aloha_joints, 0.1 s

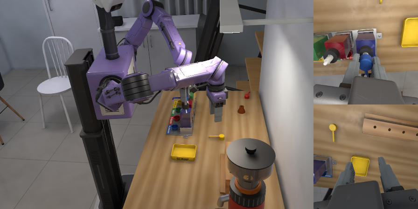R joints 138 49 46 102 -32 -97 57, 500 -261 231, 0 0 -100, 20 -98 0, 50. L joints 146 -1 53 104 -13 -67 62, 380 -46 201, 1 1 -100, -39 -92 -1, 26. Torso joints 704. Base. Camera 370 -1279 905, -9 86 -51, 99 5 -10
[2.555, -0.024, 0.922, 1.822, -0.231, -1.166, 1.076, 0.28, 2.404, 0.849, 0.809, 1.772, -0.560, -1.693, 0.987, 0.53, 0.704, 0.000, 0.000, 0.000]

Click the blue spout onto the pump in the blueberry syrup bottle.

[2.533, -0.043, 0.906, 1.826, -0.257, -1.123, 1.067, 0.00, 2.400, 0.847, 0.809, 1.767, -0.559, -1.692, 0.984, 0.53, 0.704, 0.000, 0.000, 0.000]
